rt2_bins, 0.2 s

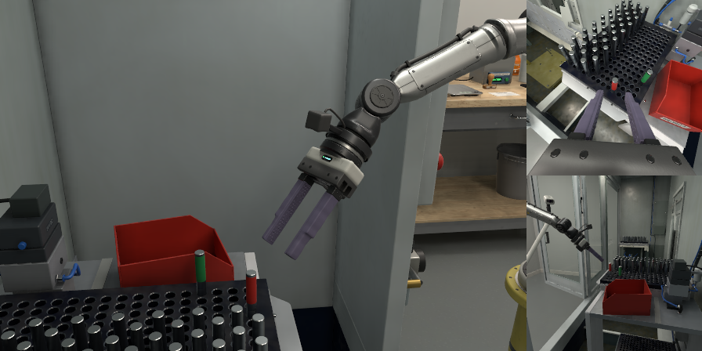R 556 151 1096, 61 35 -71, 50 -87 0, 40. Camera 645 735 1431, -10 -92 -37, -99 11 0

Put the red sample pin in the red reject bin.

0 146 139 108 128 128 128 128
